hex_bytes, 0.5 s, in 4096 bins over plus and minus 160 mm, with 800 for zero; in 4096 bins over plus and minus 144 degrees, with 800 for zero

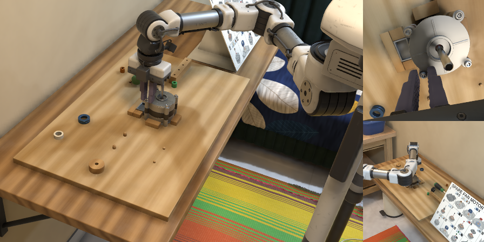R -22 801 1159, 0 100 1, 89 0 -46, 14. Base. Camera 898, 6 60 80, 100 -9 0

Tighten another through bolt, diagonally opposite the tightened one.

8017FF7F98017FE474E01800800800
